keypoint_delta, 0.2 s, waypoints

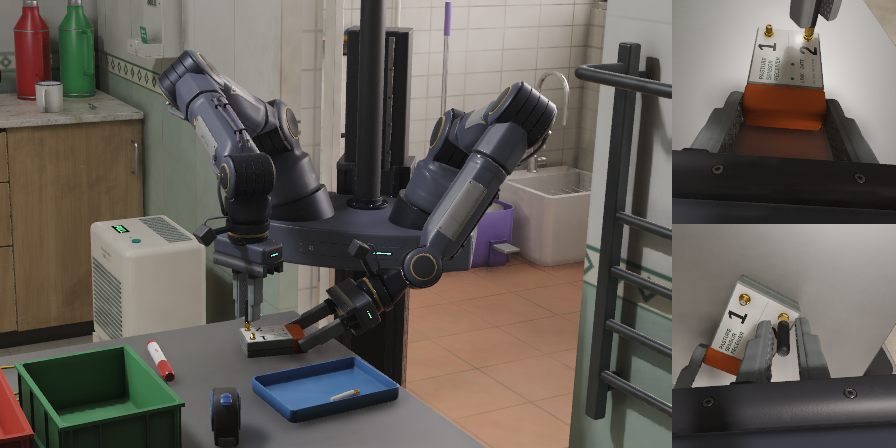R -126 623 1690, 0 100 0, -76 0 65, 18. L -40 663 1695, -86 44 -26, -29 0 96, 64. Camera 1504, 1 27 96, 100 -2 0

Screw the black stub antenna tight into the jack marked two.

R500499500501501511499501488 L500500500503499491497499509
